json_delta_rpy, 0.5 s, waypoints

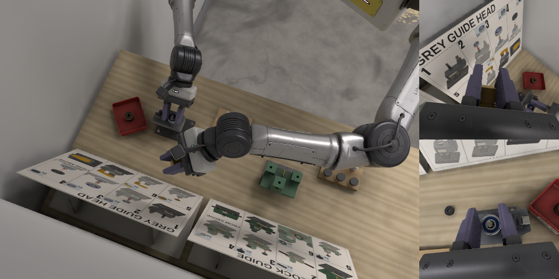R 622 -134 101, 69 33 -64, 44 -90 0, 29. L 750 25 322, 72 -42 -56, -51 -86 0, 22. Camera 859 267 1237, -22 -23 -95, -71 71 0

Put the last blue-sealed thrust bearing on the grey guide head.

{"right": {"position": {"x": -0.4, "y": -0.5, "z": -1.7}, "grip": 0.44}, "left": {"position": {"x": -0.3, "y": -0.2, "z": -0.2}, "grip": 0.00}}
